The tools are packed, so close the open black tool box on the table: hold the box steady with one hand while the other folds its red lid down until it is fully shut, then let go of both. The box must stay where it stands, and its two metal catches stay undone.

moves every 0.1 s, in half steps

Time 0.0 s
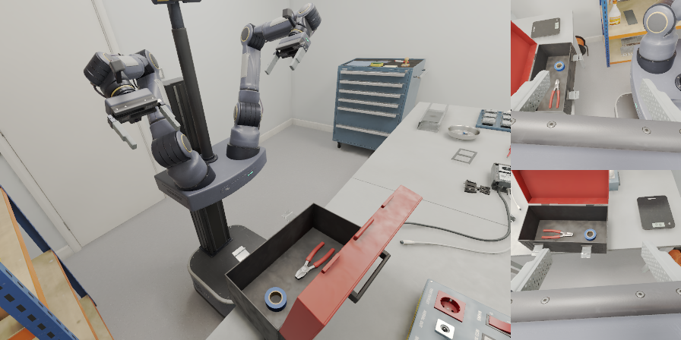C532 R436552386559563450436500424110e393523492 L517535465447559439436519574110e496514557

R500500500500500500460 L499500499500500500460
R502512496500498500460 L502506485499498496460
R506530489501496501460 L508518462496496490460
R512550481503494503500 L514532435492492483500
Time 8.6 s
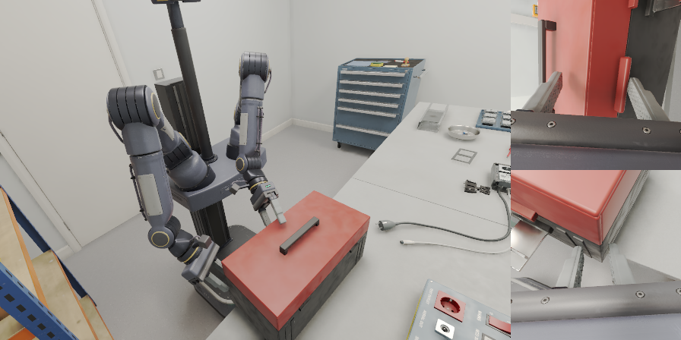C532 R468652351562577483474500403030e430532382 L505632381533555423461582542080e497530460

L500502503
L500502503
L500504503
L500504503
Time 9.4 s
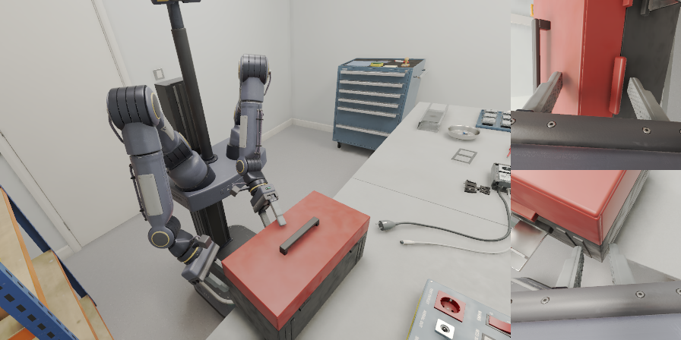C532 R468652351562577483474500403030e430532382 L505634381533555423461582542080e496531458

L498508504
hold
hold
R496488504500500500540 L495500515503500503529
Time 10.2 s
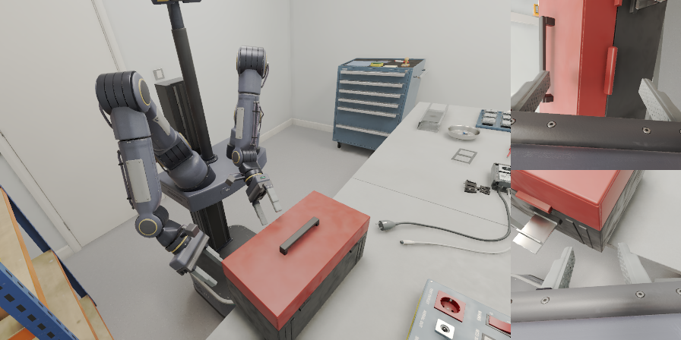C532 R462644353562576483474500403052e424525388 L501630390533555423461582542110e495526464

R444430516500500500540 L469448570
R451438515500500500540 L474456563
R460452513500500500540 L478466550
R478474509 L489480529
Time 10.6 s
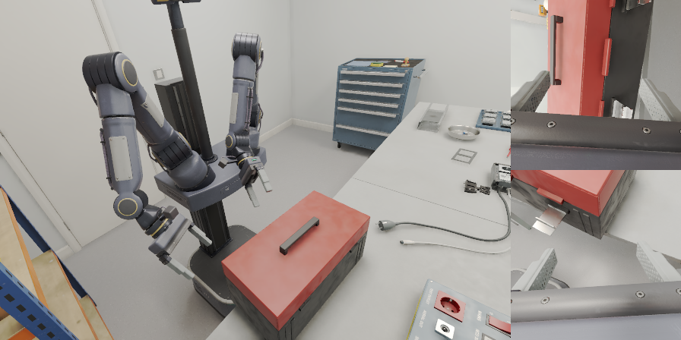C532 R451630356562576483474500403105e414516400 L495620403533555423461582542109e492517475

R493490504
hold
hold
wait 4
L498496504
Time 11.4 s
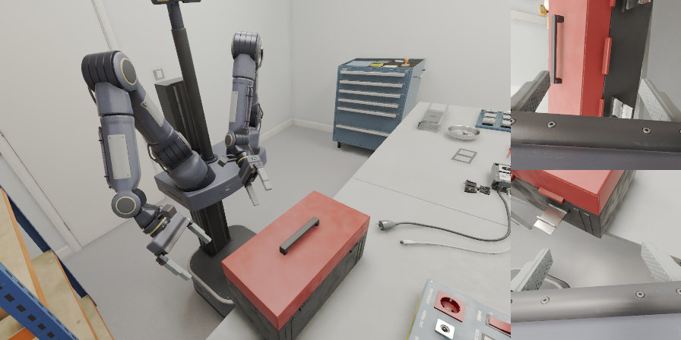C532 R451630356562576483474500403109e413515401 L495620404533555423461582542109e492516476

hold
hold
hold
hold
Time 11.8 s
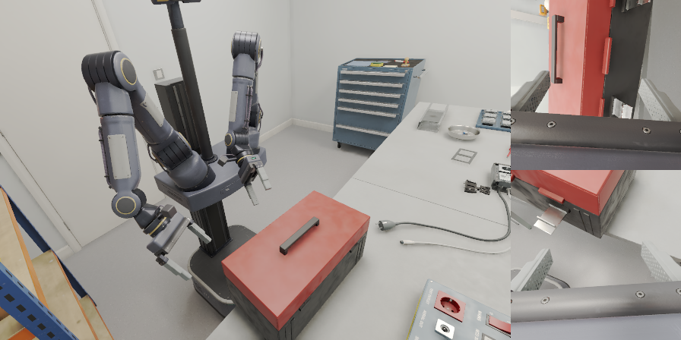C532 R451630356562576483474500403109e413515401 L495619404534555423461582542109e491516477

hold
hold
hold
hold
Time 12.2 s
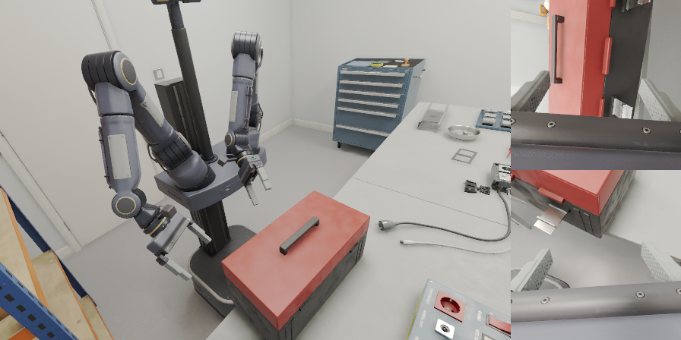C532 R451630356562576483474500403109e413515401 L495619404534555423461582542109e491516477

hold
hold
hold
hold
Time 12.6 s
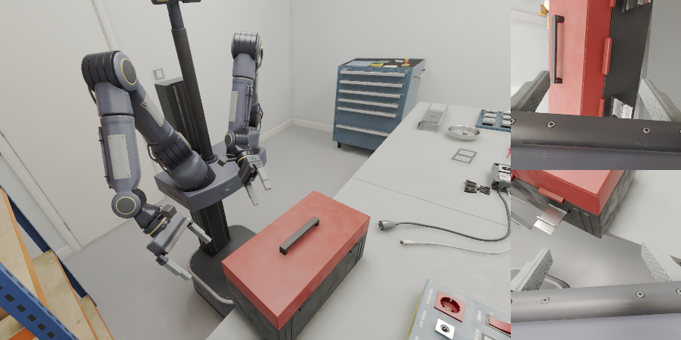C532 R451630356562576483474500403109e413515401 L495619404534555423461582542109e491516477

done
